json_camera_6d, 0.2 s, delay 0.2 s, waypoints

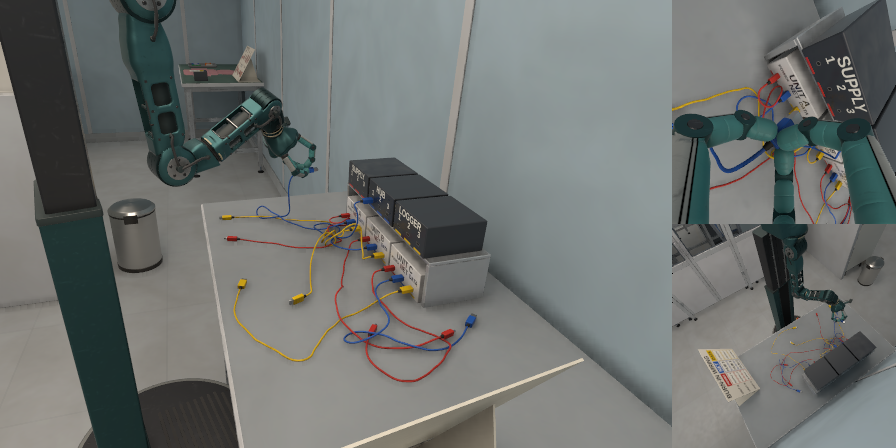R -76 -155 1295, 61 59 52, 64 1 -77, 7, tips 0 -16 137, 2 1 132, -15 9 137. Base. Camera 596, 3 -90 -42
{"arm": {"position": [-0.076, -0.155, 1.295], "rotation": [0.463, -0.806, 0.369, 0.639, 0.014, -0.769], "gripper": 0.007, "thumb": [0.000, -0.016, 0.137], "index": [0.002, 0.001, 0.132], "middle": [-0.015, 0.009, 0.137]}, "base": [0.000, 0.000, 0.000]}

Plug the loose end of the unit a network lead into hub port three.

{"arm": {"position": [-0.013, -0.064, 1.151], "rotation": [0.449, -0.815, 0.366, 0.627, -0.005, -0.779], "gripper": 0.000, "thumb": [0.000, -0.004, 0.127], "index": [-0.002, 0.001, 0.131], "middle": [0.000, -0.002, 0.123]}, "base": [0.000, 0.000, 0.001]}
